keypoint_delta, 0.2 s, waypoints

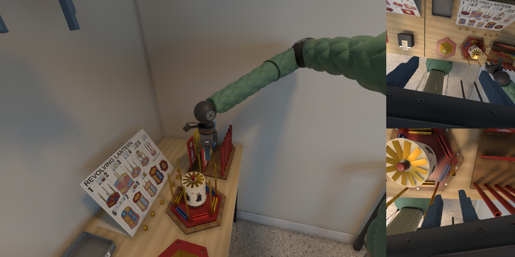R 19 486 630, -1 100 0, 5 0 100, 30. L -265 -37 361, 0 100 0, 39 0 92, 110. Base. Camera 710, -5 48 88, 100 9 0

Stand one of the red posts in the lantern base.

R537494542507499495497500504 L499500500500501499500501499 B500500500
